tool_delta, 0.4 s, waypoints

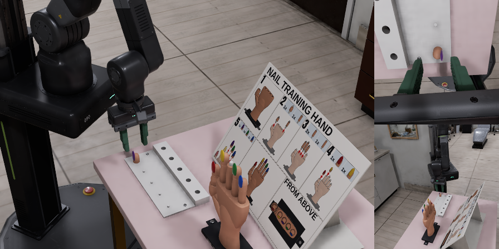R -131 951 1198, 4 100 3, -88 5 -46, 40. Camera 1018, 0 60 80, 100 0 0

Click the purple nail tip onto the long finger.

R502502546500500500500
